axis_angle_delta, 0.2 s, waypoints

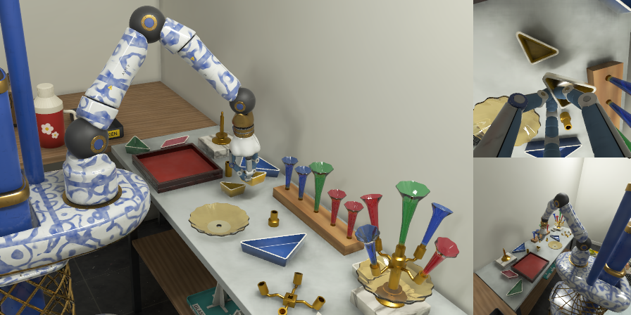R 498 -77 94, 12 3 -99, 71 -70 6, 0, tips 0 -6 146, 9 5 146, -6 3 145. Base. Camera -285 -1325 893, 46 77 -45, 87 -50 3

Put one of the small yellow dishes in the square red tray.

position: -0.3 1.4 0.0; rotation: -0.16 0.02 0.99 14.4; gripper: 3.5; thumb: 0.0 2.5 -1.9; index: -3.3 -2.0 -2.9; middle: 3.0 -1.7 -2.9
base: 0.0 0.0 0.0
